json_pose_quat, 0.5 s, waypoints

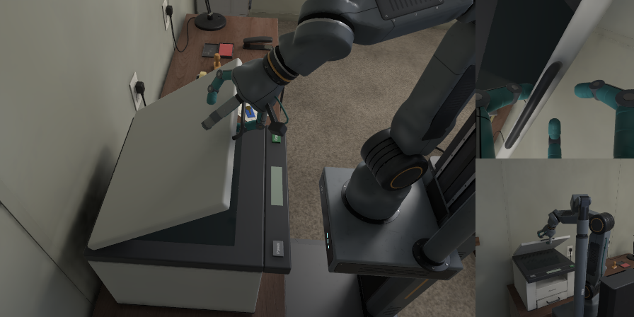R 478 89 501, 65 -1 -76, 76 0 65, 59, tips 0 -37 139, 32 18 139, -33 19 139. Camera 420 573 960, 2 -64 -76, -100 -6 2
{"arm": {"position": [0.478, 0.089, 0.501], "rotation": [0.247, 0.665, 0.661, 0.244], "gripper": 0.059, "thumb": [0.000, -0.037, 0.139], "index": [0.032, 0.018, 0.139], "middle": [-0.033, 0.019, 0.139]}}

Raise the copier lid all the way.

{"arm": {"position": [0.569, 0.089, 0.602], "rotation": [0.278, 0.653, 0.648, 0.276], "gripper": 0.044, "thumb": [0.000, -0.031, 0.138]}}
